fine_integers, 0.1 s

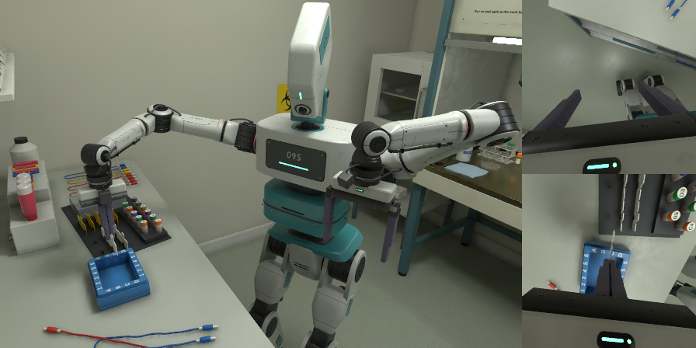R 514 -429 133, 2 3 -100, -92 39 0, 1. L 342 277 280, 0 0 -100, 0 -100 0, 128. Base. Camera 1074 496 781, -76 -50 -41, -56 83 2
51417,-42855,13344,-17210,25881,297,127,34200,27744,27990,-31410,-4,-6,12800,0,0,0

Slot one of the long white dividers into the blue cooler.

52399,-38074,12643,-16555,26117,471,0,34200,27750,27969,-31418,-5,-3,12800,-2,5,3
